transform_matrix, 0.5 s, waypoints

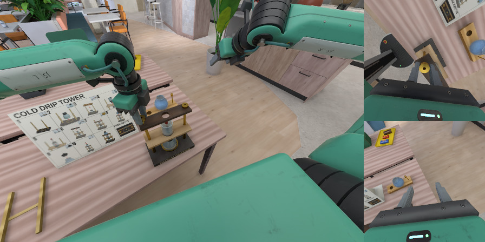R 538 -331 1147, 71 -4 -71, -6 -100 0, 60. L 439 15 1045, 0 0 -100, 84 -54 0, 26. Base. Camera 127 -27 1363, 61 -21 -77, -33 -94 0
right matrix: 0.706 -0.062 0.705 0.538 -0.044 -0.998 -0.043 -0.331 0.706 0.000 -0.708 1.147; gripper: 0.060
left matrix: 0.538 0.843 0.004 0.439 0.843 -0.538 0.004 0.015 0.006 0.001 -1.000 1.045; gripper: 0.026
base: 0.000 0.000 0.000

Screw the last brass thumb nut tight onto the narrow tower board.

right matrix: 0.706 -0.062 0.705 0.539 -0.044 -0.998 -0.043 -0.331 0.707 0.000 -0.708 1.147
left matrix: 0.538 0.843 0.003 0.439 0.843 -0.538 0.004 0.015 0.005 0.000 -1.000 1.031; gripper: 0.000
